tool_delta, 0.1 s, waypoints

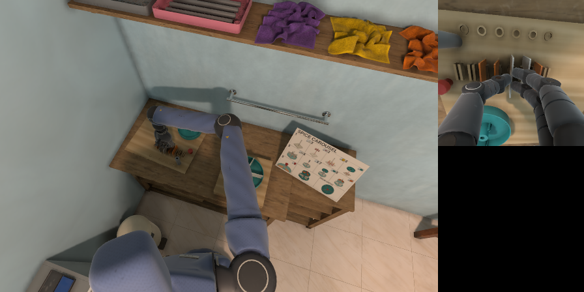R -348 1312 720, -6 100 3, -92 -6 39, 0, tips 0 -10 177, 15 11 178, -15 10 178. Base. Camera 1371, 0 88 48, 100 0 0

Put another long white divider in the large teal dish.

R500499478500500499500t500511495i500491497m500490496 B500500500
